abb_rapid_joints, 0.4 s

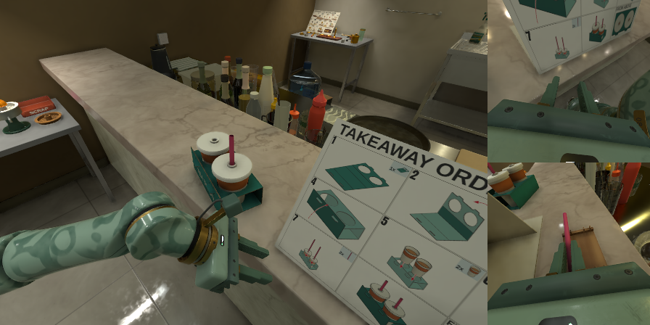R joints 88 88 -116 100 -11 32 -117, 454 -394 41, 64 63 -44, 71 -71 1, 10. L joints 54 37 -71 129 -131 63 -22, 321 -33 63, 4 -77 -64, -100 -4 -1, 36. Torso joints 430. Base. Head 0 40. Camera 124 0 469, 77 0 -64, 0 -100 0
T_ROB_R: MoveAbsJ [87.8,88.2,-116.3,99.6,-11.3,32.4,-117.4], vmax, fine, tool0;
T_ROB_R: g_MoveTo 10.2;
T_ROB_L: MoveAbsJ [54.3,36.5,-70.9,128.7,-131.3,62.6,-22.3], vmax, fine, tool0;
T_ROB_L: g_MoveTo 35.8;
Set_torso [429.7];
Set_base [0.0,0.0,0.0];
Set_head [0.1,39.9];

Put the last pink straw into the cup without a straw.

T_ROB_R: MoveAbsJ [101.8,96.6,-113.6,100.8,-39.1,50.4,-97.9], vmax, fine, tool0;
T_ROB_R: g_MoveTo 10.0;
T_ROB_L: MoveAbsJ [54.3,36.6,-71.1,128.6,-131.3,62.4,-22.2], vmax, fine, tool0;
Set_torso [430.6];
